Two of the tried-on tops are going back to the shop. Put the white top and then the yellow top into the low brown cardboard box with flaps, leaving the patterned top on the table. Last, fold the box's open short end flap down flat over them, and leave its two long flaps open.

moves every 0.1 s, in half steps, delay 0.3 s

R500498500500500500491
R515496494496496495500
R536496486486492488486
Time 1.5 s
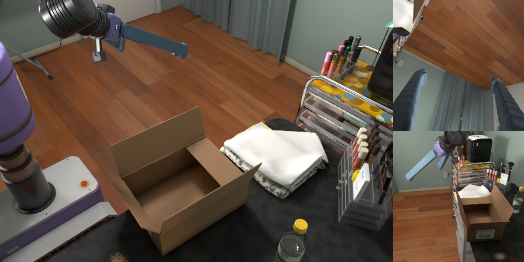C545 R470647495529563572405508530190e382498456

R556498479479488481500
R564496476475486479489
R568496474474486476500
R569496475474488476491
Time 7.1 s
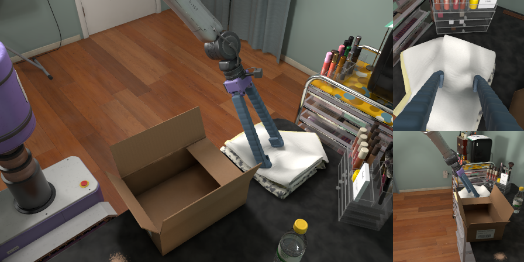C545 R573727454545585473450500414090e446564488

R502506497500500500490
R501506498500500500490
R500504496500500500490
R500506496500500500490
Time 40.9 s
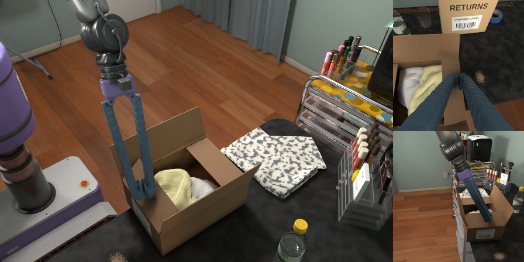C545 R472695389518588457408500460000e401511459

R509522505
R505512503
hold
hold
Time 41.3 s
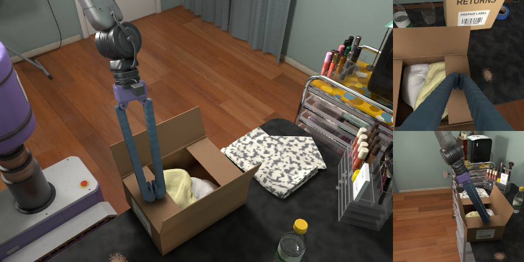C545 R477702393518588457408500460000e407517459

R502504501
hold
hold
R501480503
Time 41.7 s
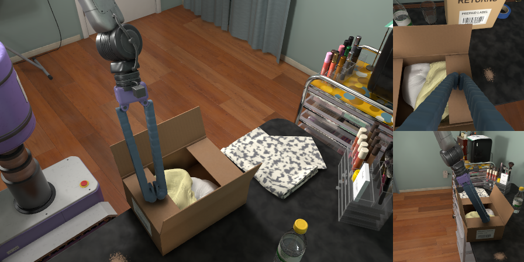C545 R478703393519588457408500460000e408517459

R499452506
R492426509
R491416511500500500540
R493428512501500503540
R494444515501500503540
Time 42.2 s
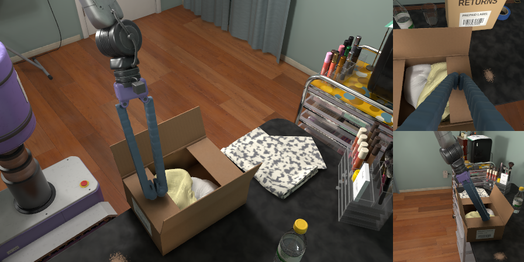C545 R478699394519588457408500460000e405514461

R492446514500502500540
R490434517500502500540
R489424519500500500540
R490428517501500503540
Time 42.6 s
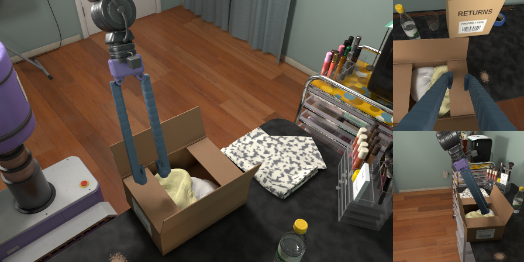C545 R477684397519588457409500460040e397505466

R492430518501500503540
R492432518502500501540
R492444514500500500540
R492458509500502500538
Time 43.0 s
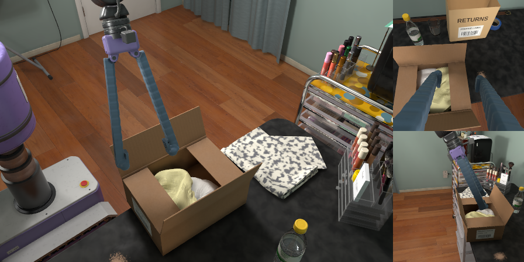C545 R475670400519588457408500460115e387497472

R497478505
R499492502
hold
hold
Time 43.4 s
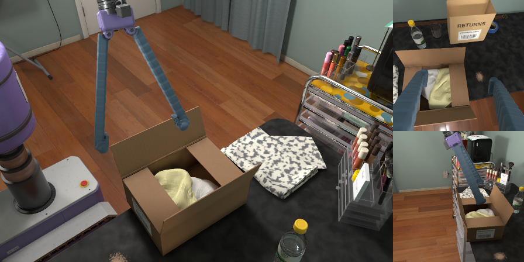C545 R473658404519588457408500460190e379491476

hold
hold
hold
hold
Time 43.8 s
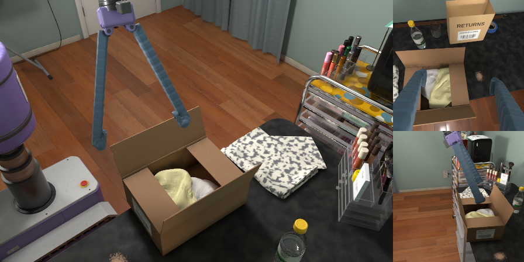C545 R473657404519588457408500460190e379491476

hold
hold
hold
hold
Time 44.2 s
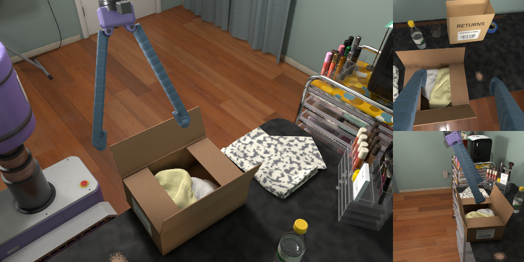C545 R473657404519588457408500460190e379491476

hold
hold
hold
hold
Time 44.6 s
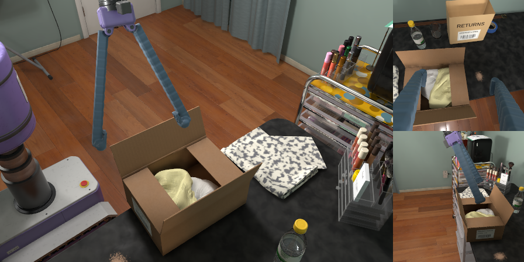C545 R473657404519588457408500460190e379491476

done
